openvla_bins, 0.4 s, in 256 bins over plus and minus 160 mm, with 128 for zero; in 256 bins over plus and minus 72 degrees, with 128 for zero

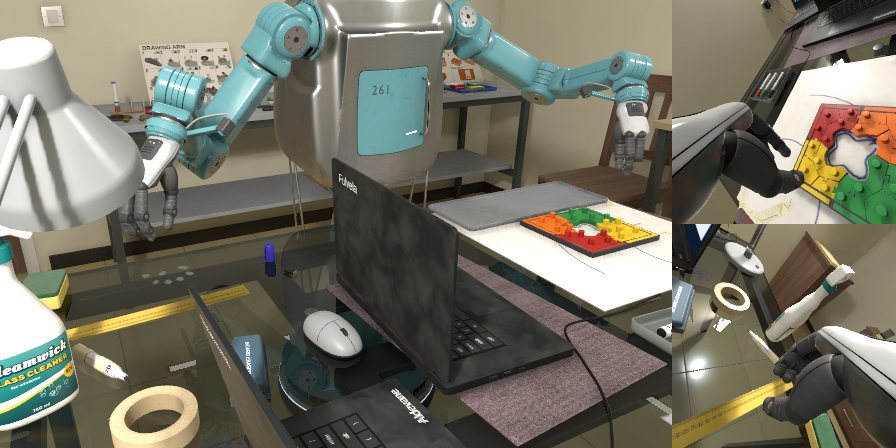R -281 4 858, 1 93 37, -44 33 -83, 29, tips 15 25 124, 24 69 125, 6 70 125. L 619 -123 1176, 1 93 37, 11 -37 92, 12, tips 15 -28 124, 15 -66 125, 7 -43 74. Base. Camera 469, -1 -93 -37

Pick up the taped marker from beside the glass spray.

109 159 108 128 132 129 77 128 128 128 128 128 128 128 128 128 128 128 128 128 128 128 31 128 128 128 128 128 128 128 128 128 128 128 128
